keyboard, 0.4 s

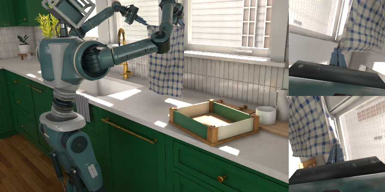R 206 63 1747, 39 51 76, 41 -84 36, 2. L -5 63 2001, 82 51 25, -42 84 -34, 2. Base. Camera 545, -1 27 96, 100 4 0

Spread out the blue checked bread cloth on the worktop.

R> d68 r11 w57 i7 l8 x1 L> d69 r11 w56 i7 l8 x2
